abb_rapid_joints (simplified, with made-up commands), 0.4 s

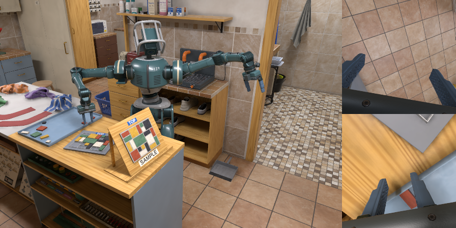R joints 67 89 -77 119 -96 81 -5, 342 -406 916, 1 0 -100, 58 -81 0, 39. L joints -23 116 25 57 95 -88 -82, 417 693 1183, 13 34 -93, 85 45 28, 110. Torso joints 405. Base. Camera 1945 214 1756, -90 -2 -44, -3 100 0
T_ROB_R: MoveAbsJ [66.8,88.7,-77.5,118.8,-95.9,80.7,-5.2], v10, fine, tool0;
T_ROB_R: g_MoveTo 38.6;
T_ROB_L: MoveAbsJ [-23.2,116.1,25.0,56.5,94.5,-88.1,-81.8], v10, fine, tool0;
T_ROB_L: g_MoveTo 110.0;
Set_torso [404.6];
Set_base [0.0,0.0,0.0];

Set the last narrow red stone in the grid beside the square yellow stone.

T_ROB_R: MoveAbsJ [64.0,99.2,-79.1,121.1,-94.4,75.2,-29.9], v150, fine, tool0;
T_ROB_L: MoveAbsJ [-23.3,116.2,25.1,56.5,94.6,-88.1,-81.8], v10, fine, tool0;
Set_base [-0.1,0.0,0.0];
